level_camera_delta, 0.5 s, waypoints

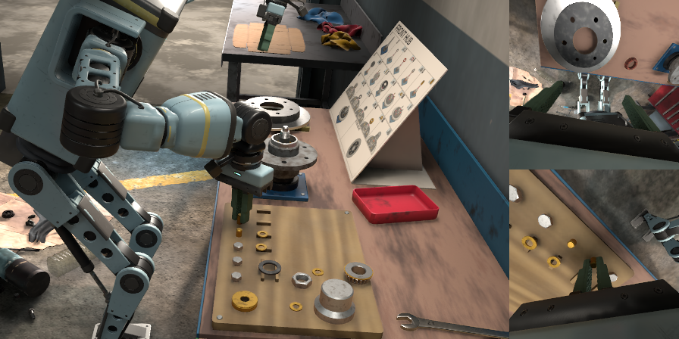R 17 636 1057, -1 100 0, -83 -1 56, 10. L 58 445 1701, -22 94 -27, 6 -26 -96, 110. Base. Camera 654, 3 45 89, 100 -7 0

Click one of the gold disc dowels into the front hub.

R501489500500500500490 L500500500 B500500500
